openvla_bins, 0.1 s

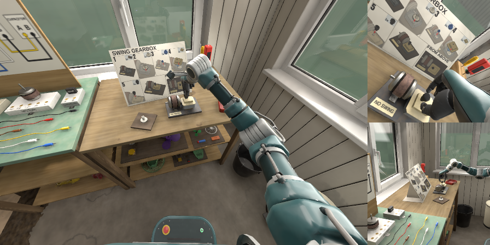R 11 -155 673, -1 63 78, -25 -75 61, 14, tips 15 26 124, 15 67 126, 7 43 74, -10 40 66, -22 39 60. Base. Camera 1270, 0 -65 -76

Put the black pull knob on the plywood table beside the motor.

128 128 128 128 128 128 19 128 128 128 128 128 128 128 128 128 128 128 128 128 128 128 128 128 128
